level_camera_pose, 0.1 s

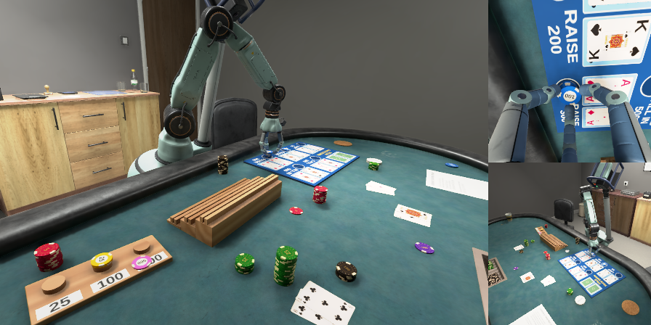R 129 349 1102, 0 100 0, 26 0 -96, 34, tips 0 -25 146, 22 13 146, -21 12 147. Base. Camera 1148, 2 35 94, 100 -5 0
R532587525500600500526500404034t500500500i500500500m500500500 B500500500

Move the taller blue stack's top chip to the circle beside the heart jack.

R542585526499600500526500404019t500503499i496498499m504498498
